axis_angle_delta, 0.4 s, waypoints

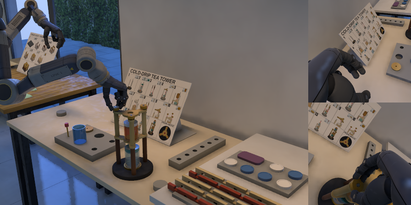R 433 -476 265, 0 0 -100, 100 4 0, 19, tips 14 30 124, 24 63 125, 7 65 125, -10 40 61, -21 40 55. L 463 158 396, -24 -35 -91, -82 58 0, 32, tips 15 -24 124, 24 -70 125, 6 -70 125, -10 -40 66, -21 -39 60. Base. Camera -240 -1643 772, 56 76 -35, 80 -60 -2

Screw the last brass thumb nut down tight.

right position: -0.1 -0.1 0.0; rotation: -0.01 0.01 -1.00 14.0; gripper: 0.3; thumb: 0.5 2.6 -1.0; index: -0.2 -1.2 -0.4; middle: -0.2 -1.5 -0.7; ring: 0.0 0.1 -0.4; little: 0.0 0.0 -0.3
left position: 0.0 0.0 0.0; gripper: 3.2; index: 0.0 -0.1 0.0; middle: 0.0 0.1 0.0; ring: 0.0 0.0 -0.1; little: 0.0 0.0 0.0
base: 0.0 0.0 0.0
